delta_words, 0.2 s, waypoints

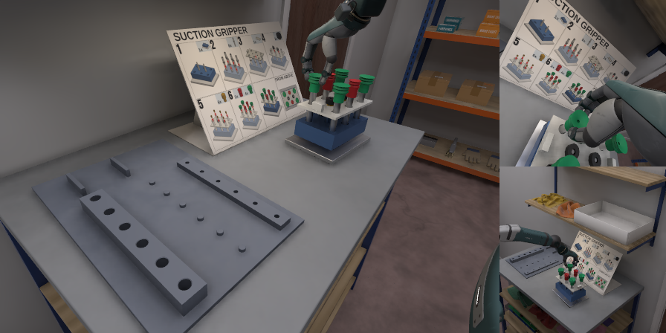R 167 181 694, -2 100 -1, -52 0 86, 27, tips 16 24 124, 24 66 125, 7 67 125. Base. Camera 365, 3 54 84, 100 -5 0

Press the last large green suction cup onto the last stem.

R down 10 tipaway 0 close 15t502524492i498488497m499487495 B500500500
